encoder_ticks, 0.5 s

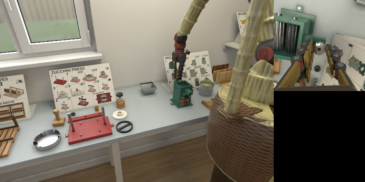R joints -11 26 32 89 0 32 -99, 597 111 173, 1 0 -100, 94 34 1, 27. Torso joints 415. Base. Camera -458 631 690, 86 -18 -48, -22 -98 -4
1922,2347,2411,3062,2047,2411,925,27,415,0,0,2048

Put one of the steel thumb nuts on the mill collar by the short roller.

1921,2354,2414,3059,2046,2405,927,16,415,0,0,2048
